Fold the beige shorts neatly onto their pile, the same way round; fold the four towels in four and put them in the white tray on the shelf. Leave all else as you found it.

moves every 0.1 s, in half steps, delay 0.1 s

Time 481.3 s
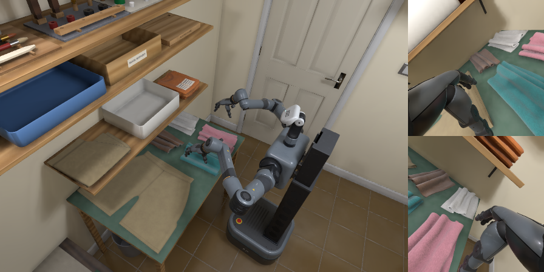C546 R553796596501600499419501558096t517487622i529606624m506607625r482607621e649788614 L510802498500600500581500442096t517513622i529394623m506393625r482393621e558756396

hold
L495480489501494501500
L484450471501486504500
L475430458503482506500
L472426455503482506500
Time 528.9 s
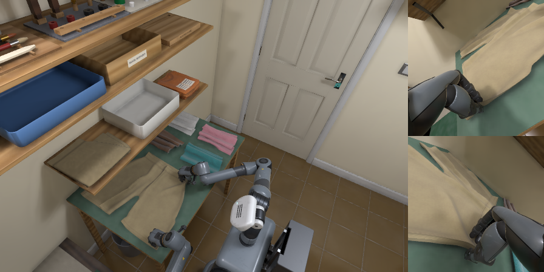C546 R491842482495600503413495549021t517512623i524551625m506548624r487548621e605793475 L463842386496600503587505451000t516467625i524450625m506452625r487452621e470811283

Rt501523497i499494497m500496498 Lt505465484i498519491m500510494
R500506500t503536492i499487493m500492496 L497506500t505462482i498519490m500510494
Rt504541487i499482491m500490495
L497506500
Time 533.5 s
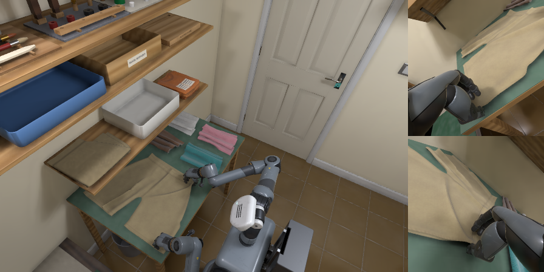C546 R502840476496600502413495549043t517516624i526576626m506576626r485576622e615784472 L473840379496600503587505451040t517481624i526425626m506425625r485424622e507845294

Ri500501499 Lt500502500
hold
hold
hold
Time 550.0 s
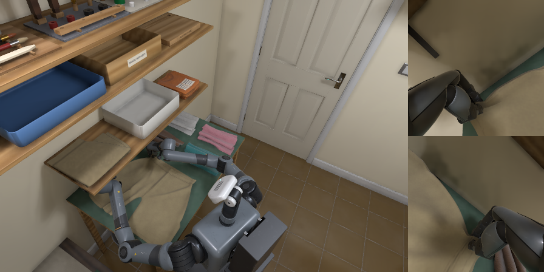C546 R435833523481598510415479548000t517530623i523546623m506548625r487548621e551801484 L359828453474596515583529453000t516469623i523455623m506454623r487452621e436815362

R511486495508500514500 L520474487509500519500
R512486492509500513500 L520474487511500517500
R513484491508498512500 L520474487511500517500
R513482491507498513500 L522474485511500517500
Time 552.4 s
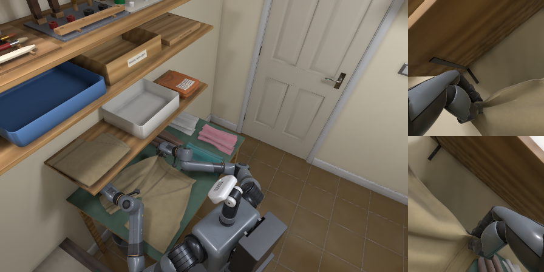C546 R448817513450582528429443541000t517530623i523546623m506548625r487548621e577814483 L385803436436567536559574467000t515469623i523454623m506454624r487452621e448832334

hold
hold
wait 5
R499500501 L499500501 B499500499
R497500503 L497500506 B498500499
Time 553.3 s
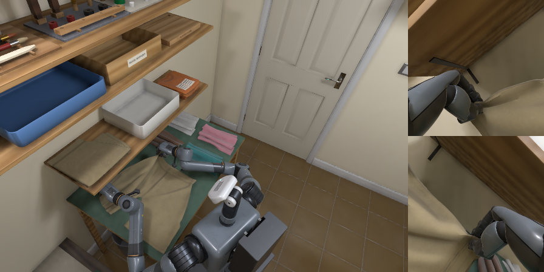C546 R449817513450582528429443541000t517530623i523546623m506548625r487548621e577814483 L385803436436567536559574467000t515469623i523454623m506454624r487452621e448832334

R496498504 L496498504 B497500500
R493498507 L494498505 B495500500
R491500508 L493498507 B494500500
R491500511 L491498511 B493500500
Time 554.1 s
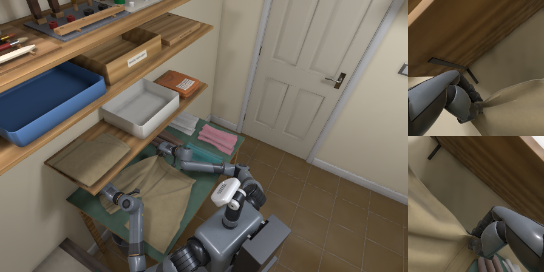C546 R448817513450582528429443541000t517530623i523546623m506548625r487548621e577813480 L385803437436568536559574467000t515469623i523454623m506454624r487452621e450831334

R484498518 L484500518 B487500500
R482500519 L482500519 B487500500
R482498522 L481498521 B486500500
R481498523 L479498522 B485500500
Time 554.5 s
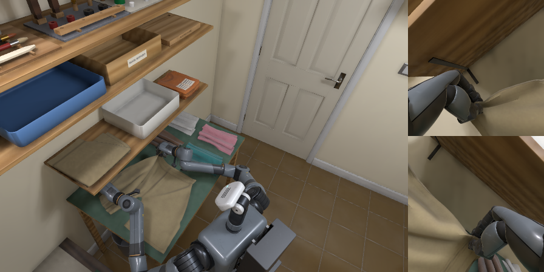C546 R448817513450582528429443541000t517530623i523546623m506548625r487548621e576812476 L385803437435567536558574467000t515469623i523454623m506454624r487452621e452829334

R481500523 L479498522 B484500500
R479498522 L479498522 B484500500
R478498523 L479500525 B484500500
R478498523 L479498525 B483500500
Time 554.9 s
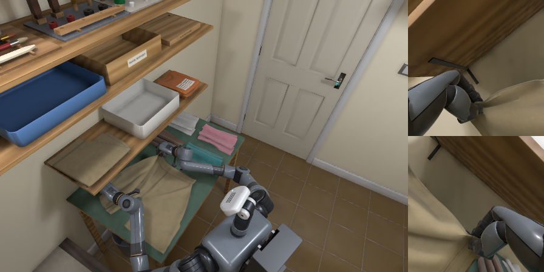C546 R448817513450582528429443541000t517530623i523546623m506548625r487548621e576810471 L385803437435567536559574467000t515469623i523454623m506454624r487452621e455828334

R479500525e476482503 L478498523 B483500500
R479498525 L478498523 B483500500
R478498526 L478500526 B483500500
R477500525 L478500526 B483500500
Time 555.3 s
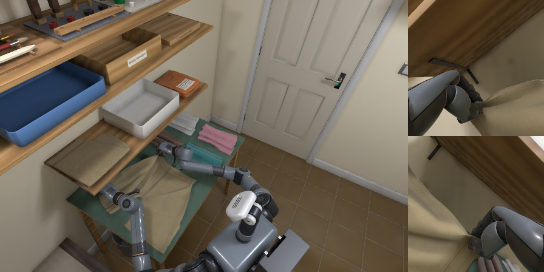C546 R448816513450582528429443541000t517530623i523546623m506548625r487548621e575806466 L385803437435567536558574467000t515469623i523454623m506454624r487452621e458825334

R478498523 L478498523 B483500500
R479498522 L479498522 B483500500
R481500523 L479498522e491482520 B484500500
R481498523 L479498522 B485500500
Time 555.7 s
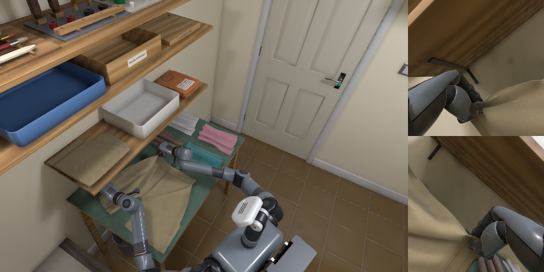C546 R448817513450582528429443541000t517530623i523546623m506548625r487548621e574803460 L385803437435567536559574467000t515469623i523454623m506454624r487452621e462823334

R479500522 L479500522 B485500500
R481500521 L482500522 B486500500
R482498519 L485496519 B487500500
R485498519 L484498518 B487500500
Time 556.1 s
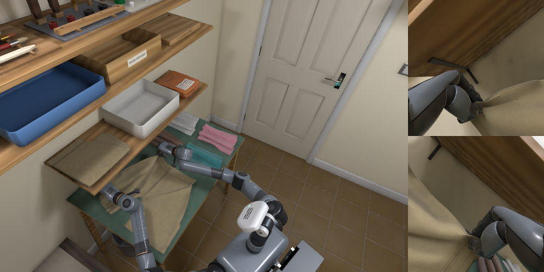C546 R448817513450582528429443541000t517530623i523546623m506548625r487548621e571799454 L385803437436567536559574467000t515469623i523454623m506454624r487452621e465819335

R485500516 L484500515 B488500500
R487498515 L485500514 B489500500
R487498512 L488498514 B491500500
R490500512 L490500512 B492500500
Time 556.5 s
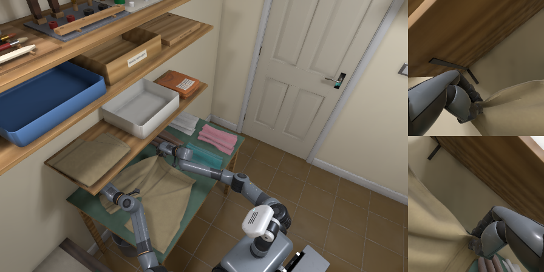C546 R448816513450582528429443541000t517530623i523546623m506548625r487548621e569796449 L385803437435567536559574467000t515469623i523454623m506454624r487452621e468817335

R491500511 L491498511 B493500500
R493500510 L491500508 B494500500
R494498505 L494498505 B495500500
R496498504 L497498506 B496500500
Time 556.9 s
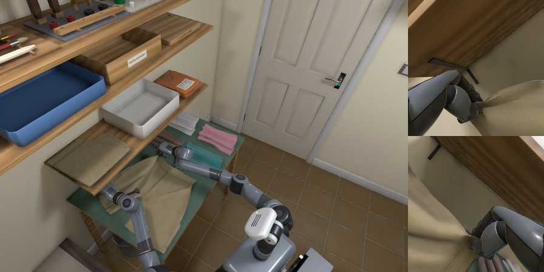C546 R448817513450582528429443541000t517530623i523546623m506548625r487548621e566793444 L385803437436567536559574467000t515469623i523454623m506454624r487452621e470815336

hold
R500498503 L499500501
hold
hold
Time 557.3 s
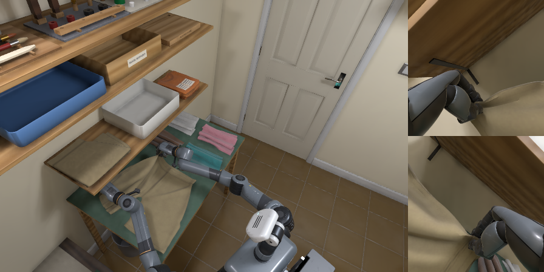C546 R449816513450582528429443541000t517530623i523546623m506548625r487548621e566792443 L385803437435567537559574467000t515469623i523454623m506454624r487452621e471814336

hold
hold
hold
hold
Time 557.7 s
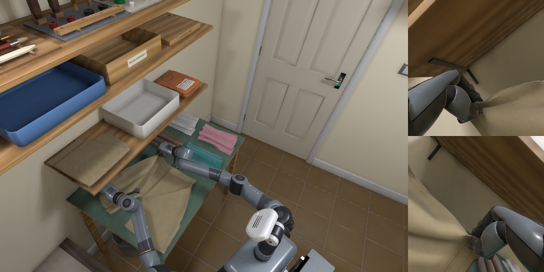C546 R448816513450582528429443541000t517530623i523546623m506548625r487548621e566792443 L385803437435567537559574467000t515469623i523454623m506454624r487452621e471814336

hold
hold
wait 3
R513486491 L520476487
R528472480501500501500 L539454472499500499500
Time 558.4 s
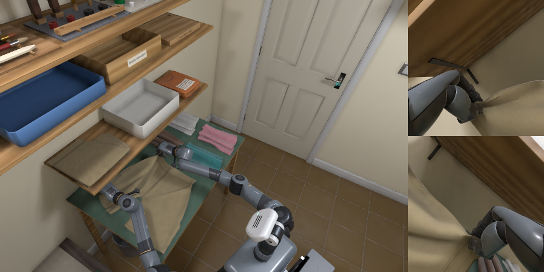C546 R448817513450582528429443541000t517530623i523546623m506548625r487548621e566792443 L385803437436567536559574467000t515469623i523454623m506454624r487452621e471814336

R536466477501500504500 L548444466
R536470477501500504500 L548450466499500499500
R533476477503500503500 L546460468
R533480477 L545466466499500499500
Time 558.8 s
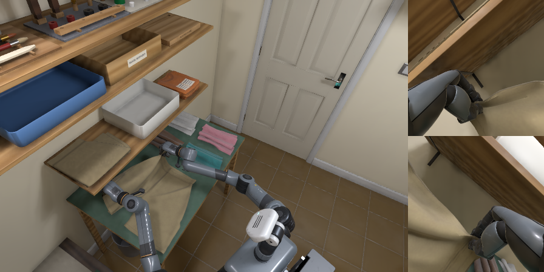C546 R455811509449581529430441540000t517530623i523546623m506548625r487548621e577797448 L394793431436568536559574467000t515469623i523454623m506454624r487452621e470817330

R535484476503498503500 L548468463499500499500e497506473
R535486476 L551474463e499508473
R535492476 L551484466497500497500e502512476
R533494477 L549494465497500494500e505514479
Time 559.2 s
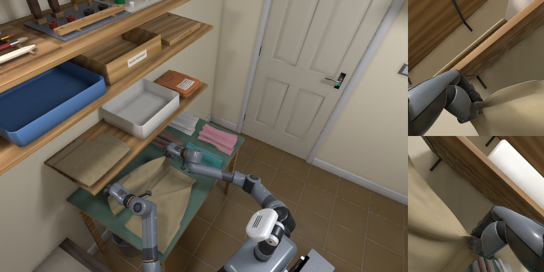C546 R462807504447579530431439539000t517530623i523546623m506548625r487548621e587801451 L404786423437568536559573466000t515469623i523454623m506454624r487452621e470819324

R533502477499500499500 L549500465496500493500e506514480
R535504476496500496500 L552502465493500490500e506512483
R536506474496500493500 L554506464492498488500e508512485
R536506474496500493500 L555510462492500488500e509514483
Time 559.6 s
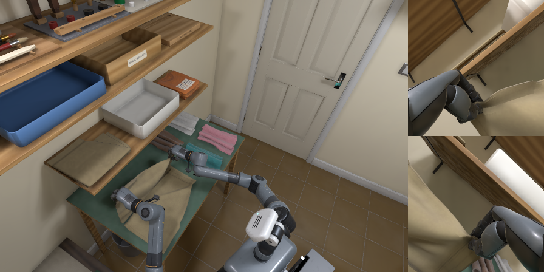C546 R469807499448580529430440540000t517530623i523546623m506548625r487548621e596803452 L415786416440573534563569464000t515469623i523454623m506454624r487452621e471822320

R536512474496500493500 L555514462493500487500e512516483
R535512476496500493500 L555518462493500487500
R533514477496500493500 L552518465492500488500
R533514477496498493500 L552520465492500488500
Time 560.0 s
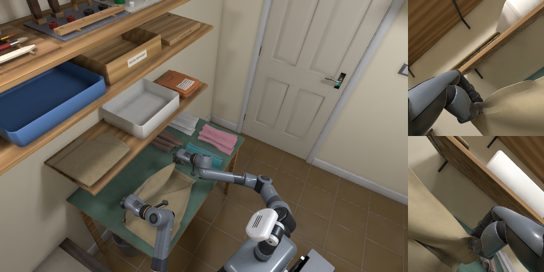C546 R477809493452584527427445541000t517530623i523546623m506548625r487548621e604804453 L427789407447579531569561461000t515469623i523454623m506454624r487452621e474826316

R530514480495498494500 L551522466493500487500
R529516481496500493500 L549524468493500487500m500509495
R525516482496500493500 L546528470492500488500
R523518484495500491500e523490504 L543532470492500488500
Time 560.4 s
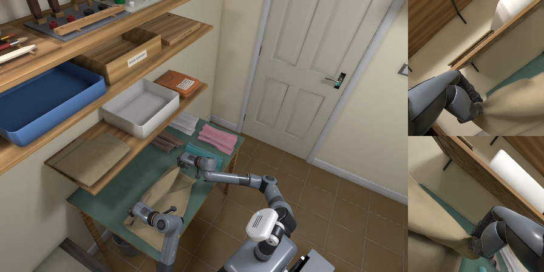C546 R484813489456587525425450543000t517530623i523546623m506548625r487548621e611804453 L439794400454585527574553458000t515469623i523454623m506454624r487452621e478830313

R522518482495500491500 L542536472492498488500
R522520485495500491500 L541540473492498488500e516516479
R519522485495500491500 L541544473492500488500e519514474
R520524487496500490500 L541548473493500487500
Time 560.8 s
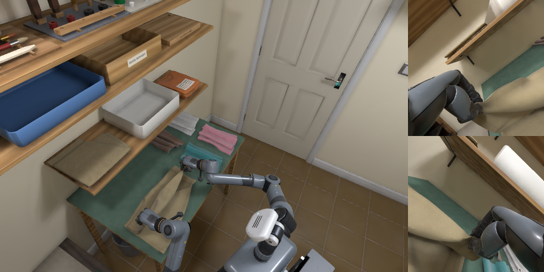C546 R489817485462590521422456544000t517530623i523546623m506548625r487548621e615803453 L448802394461589522578545456000t515469623i523454623m506454624r487452621e482834309

R519526485495500491500 L538550476493500487500
R519526488495500491500 L538550476492500488500
R519526488495500491500 L536550477492500488500
R519526488495500491500 L533550477493500487500
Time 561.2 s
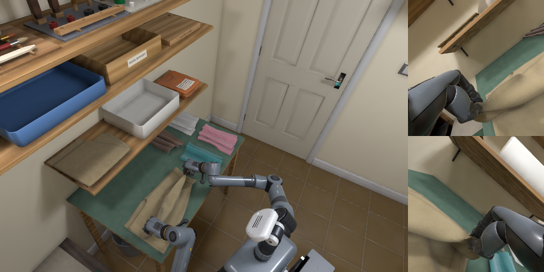C546 R494823482468593518419463546000t517530623i523546623m506548625r487548621e618802453 L457813388469593517581536454000t515469623i523454623m506454624r487452621e488838303

R517528486495500491500 L533552477493500487500
R517528486496500490500 L535552479493500490500e541518470
R517530489496500490500 L530552480493500490500t505467486e557524479
R516530491495500491500 L527550483493500490500e564526484
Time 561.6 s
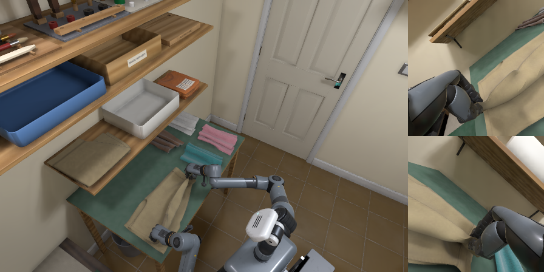C546 R498829479474595515417470547000t517530623i523546623m506548625r487548621e620803452 L465824383477596513584527453000t515469623i523454623m506454624r487452621e496841296

R510520493 L517532489496500493500e543516490
hold
hold
hold
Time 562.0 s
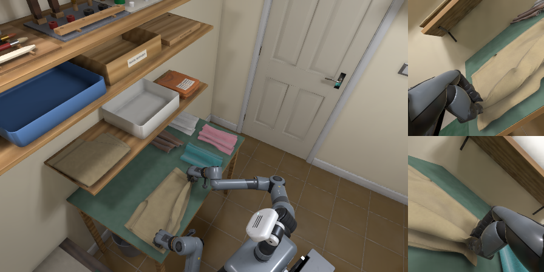C546 R500833478477597513416474548000t517530623i523546623m506548625r487548621e621803452 L469831381482598510585521452000t515469623i523454623m506453624r487452621e505845294

hold
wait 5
R501500499
Re501492499 Le506490489
R500500500e500486497 L500502500e511480482
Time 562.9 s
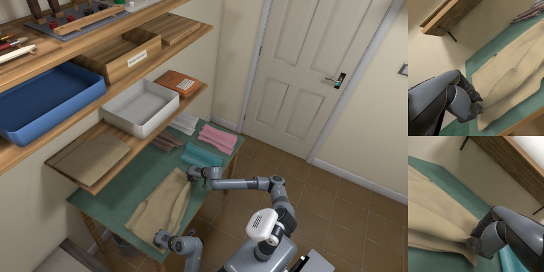C546 R500833478477597513416474548000t517530623i523546623m506548625r487548621e621803452 L469831381482598510585521452000t515469623i523454623m506453624r487452621e504845294

Re500486494 Le512474478
Re500486494 Le512472478
R500502500e502482493 Le514468476
Re500482492 Le515462475
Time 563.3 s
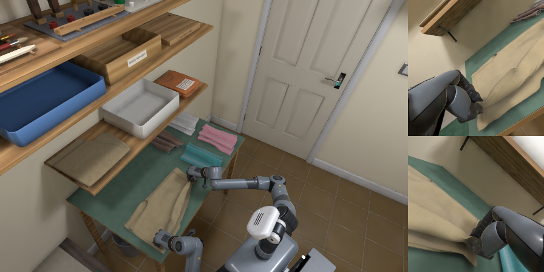C546 R500833478477597513416474548000t517530623i523546623m506548625r487548621e622800451 L469832381482598510585521452000t515469623i523454623m506453624r487452621e507840290

Re500480492 Le516458474
R500500500e500478492 Le515456475
Re499478490 Le515456478
Re499480490 L500500500e515456478
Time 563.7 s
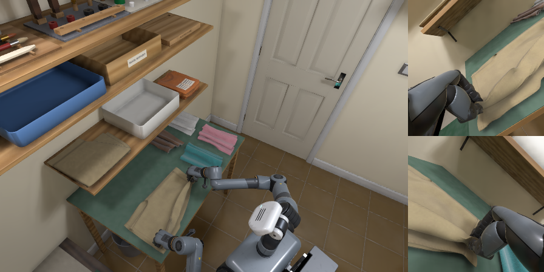C546 R500833478477597513416474548000t517530623i523546623m506548625r487548621e621795449 L469831381482598510585521452000t515469623i523454623m506453624r487452621e510831285

Re499478490 Le513454479
Re498478489 Le512454481
Re498478489 Le512454483
Re496480490 Le510458485
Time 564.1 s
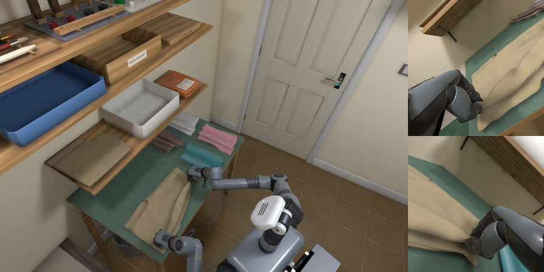C546 R500833478477597513416474548000t517530623i523546623m506548625r487548621e621791447 L469831381482598510585521452000t515469623i523454624m506453624r487452621e513821281

Re497482491 L500498500e509464489
R500498500e499484493 L500498500e506472492
Re497488494 Le504476493
hold
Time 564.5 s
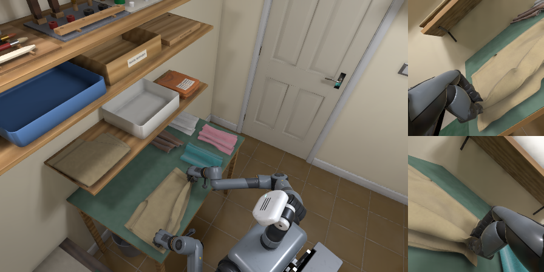C546 R500833478477597513416474548000t517530623i523546623m506548625r487548621e620787445 L469831381482598510585521452000t515469623i523454624m506453624r487452621e515813279

Re500494497 L500498500e503488497
Le501492499
hold
hold
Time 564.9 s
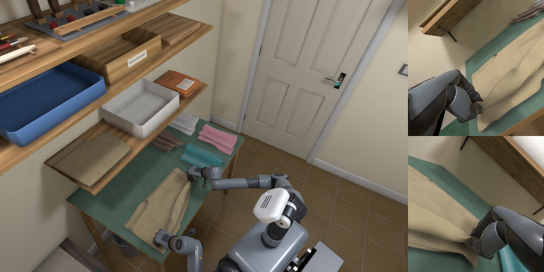C546 R500833478477597513416474548000t517530623i523546623m506548625r487548621e620785444 L469831381482598510585521452000t515469623i523454624m506453624r487452621e515810278

hold
hold
R491478505504500507500 L487468507505500509500
R483460511508500514500 L475436515509500516500
R477456513509500516500 L468426519512500519500
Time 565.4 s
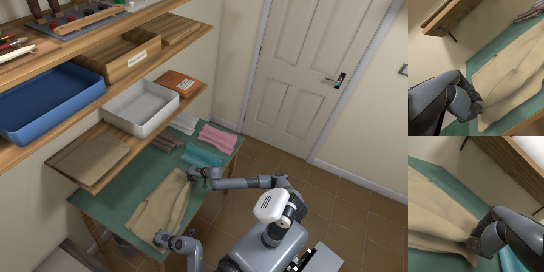C546 R499832478475596514417472547000t517530623i523546623m506548625r487548621e620785444 L468829382480597512584523452000t515469623i523454624m506453624r487452621e515810278

R475458515509500516500 L467432520512500519500
R474462513509500516500 L464434523511500520500e470498520
R473464515509500516500 L461438523511500520500e465498521
R473468517509500516500 L458442525511500520500e468498522
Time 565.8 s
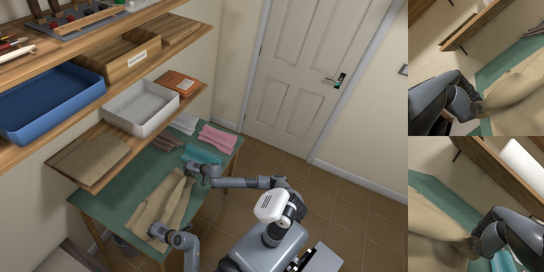C546 R494822481464591520421459545000t517530623i523546623m506548625r487548621e618788443 L460814386466592519580539455000t515469623i523454624m506453624r487452621e509811283

R473470517511500517500 L457446527512500519500e472498523
R471474516511500517500 L455450528513500520500e472496523
R470476517509500519500 L454454530512500522500e471494522
R467478520511500520500 L451454532512500522500e469492526
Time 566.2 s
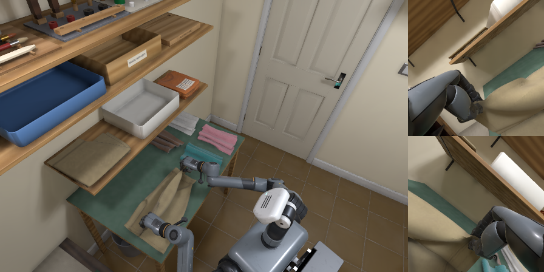C546 R487816485454584527426446541000t517530623i523546623m506548625r487548621e614792440 L450802393453584527573554458000t515468623i523454624m506453624r487452621e503810288

R467482520512500519500 L447456534513500520500e469492529
R467484520512500519500 L444460536513500520500e471492530
R465484521511500520500 L442462538512500522500e472492532
R464488523509500519500 L441468539512500522500e474490530
